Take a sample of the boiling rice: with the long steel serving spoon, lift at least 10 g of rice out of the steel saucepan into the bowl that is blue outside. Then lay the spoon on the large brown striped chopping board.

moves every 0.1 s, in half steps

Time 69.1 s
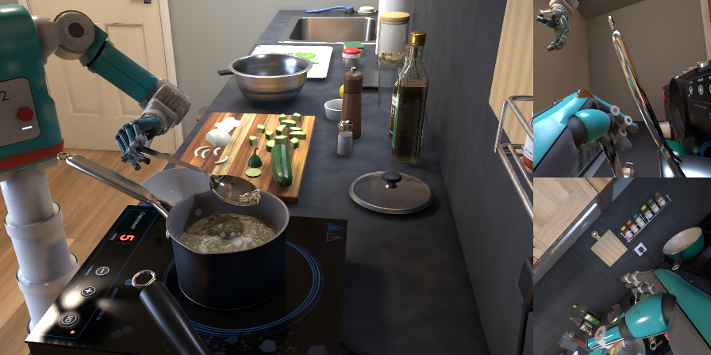C527 R396526423571489570571513431063t510492581i514569582m503570583r492570580l481569568e327570423 L448582431521550416569553549000t509450573i513476579m501487571r493471536l485472534e443587519

hold
hold
Li493511491
hold
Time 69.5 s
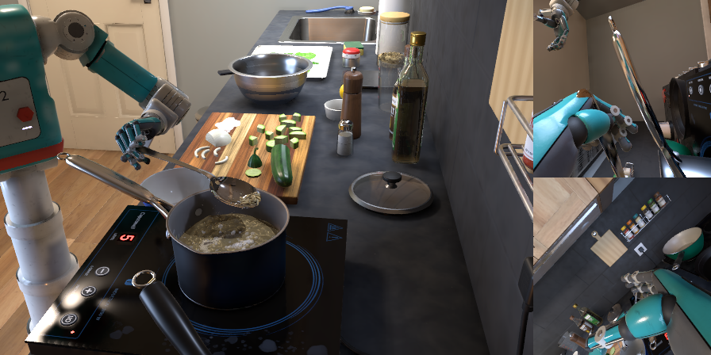C527 R396526423571490570571513431063t510492581i514569582m503570583r492570580l481569568e327570423 L448582432521550416569553549000t509450573i513476579m501487571r493471536l485472534e443587519

hold
hold
Lt507487487i494510492
hold
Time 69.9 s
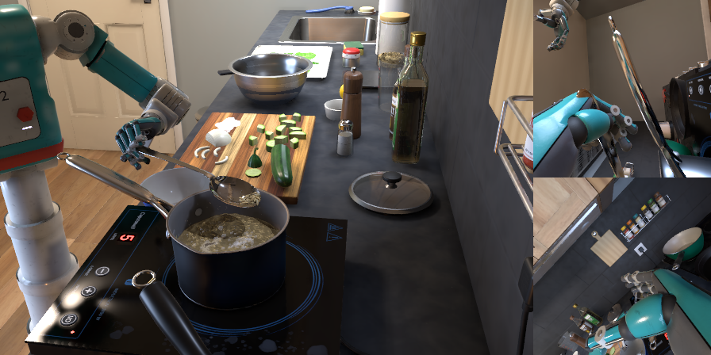C527 R396526423571490570571513431063t510492581i514569582m503570583r492570580l481569568e327570423 L448582432521550416569553549000t509449572i513477578m501487571r493471536l485472534e444587519

Lt507487488
Lt507488490
hold
Lt507487488
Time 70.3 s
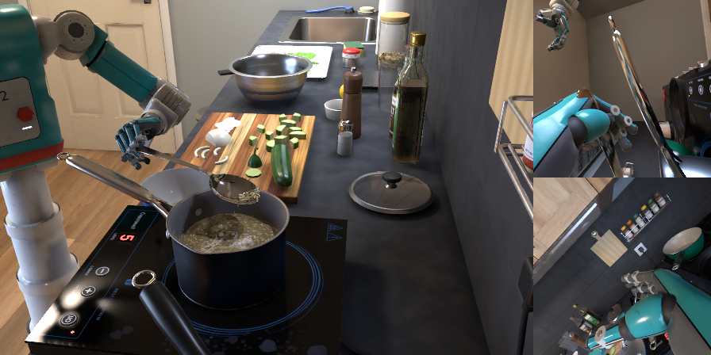C527 R396526423571490570571513431063t510492581i514569582m503570583r492570580l481569568e327570423 L448582432521550416569553549000t509450573i513477578m501487571r493471536l485472534e444587519

Lt508486486
hold
Lt507487488
Lt506488489
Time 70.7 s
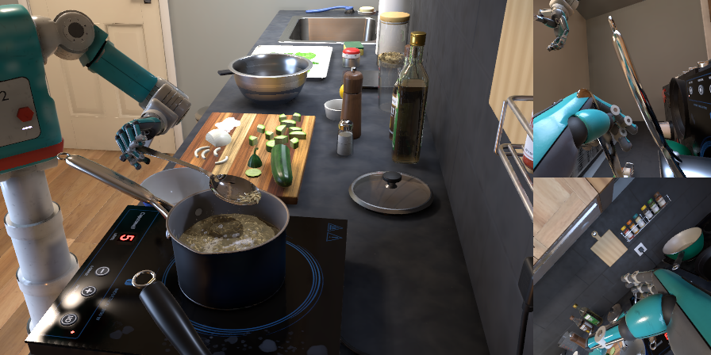C527 R396526423571490570571513431063t510492581i514569582m503570583r492570580l481569568e327570423 L448582432521550416569553549000t510449572i513477578m501487571r493471536l485472534e444587519

hold
hold
hold
hold
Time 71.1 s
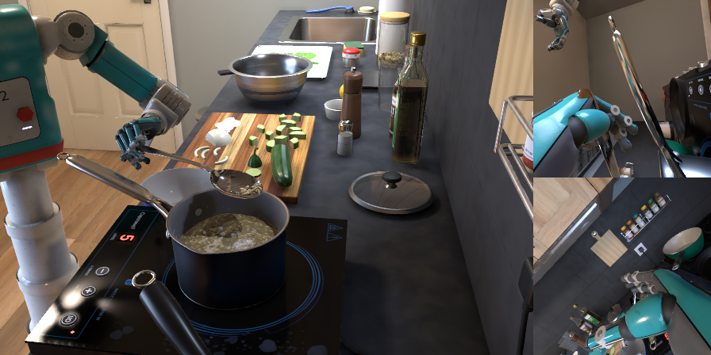C527 R396526423571490570571513431063t510492581i514569582m503570583r492570580l481569568e327570423 L448582432521550416569553549000t509449572i512477578m501487571r493471536l485472534e444587519

hold
hold
hold
hold
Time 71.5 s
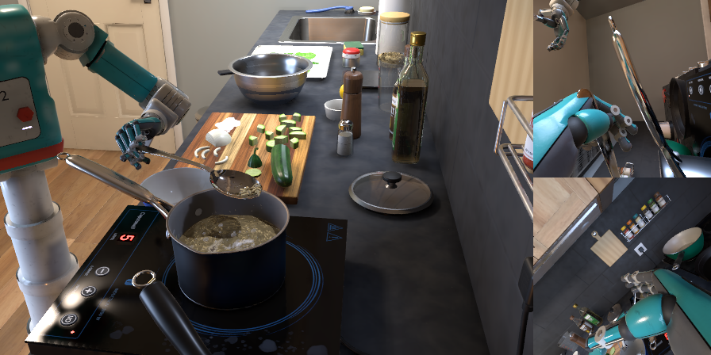C527 R396526423571490570571513431063t510492581i514569582m503570583r492570580l481569568e327570423 L448582432521550416569553549000t510449572i512477578m501487571r493471536l485472534e444587519

hold
hold
hold
Lt507488489
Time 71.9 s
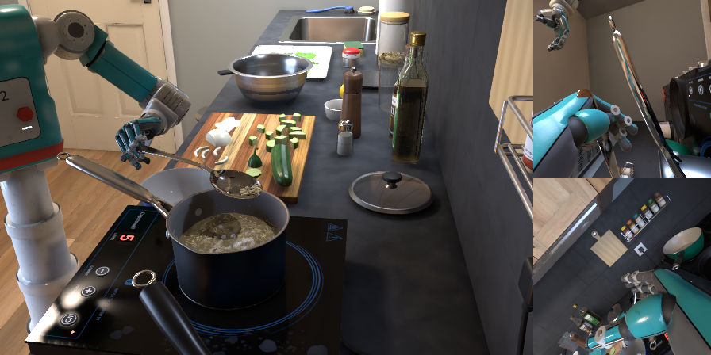C527 R396526423571490570571513431063t510492581i514569582m503570583r492570580l481569568e327570423 L448582432521550416569553549000t510449572i512477578m501487571r493471536l485472534e444587519

hold
hold
hold
hold
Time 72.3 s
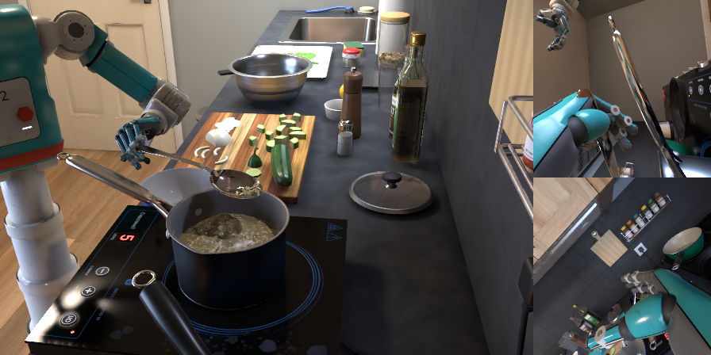C527 R396526423571490570571513431063t510492581i514569582m503570583r492570580l481569568e327570423 L448582432521550416569553549000t510449572i512477578m501487571r493471536l485472534e444587519

hold
hold
hold
hold
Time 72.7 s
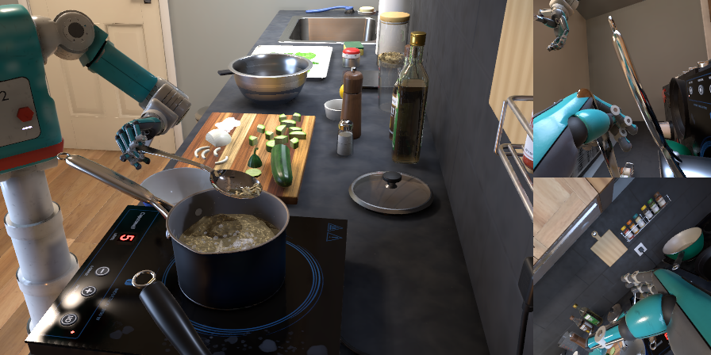C527 R396526423571490570571513431063t510492581i514569582m503570583r492570580l481569568e327570423 L448582432521550416569553549000t510449572i512477578m501487571r493471536l485472534e444587519

hold
hold
hold
hold
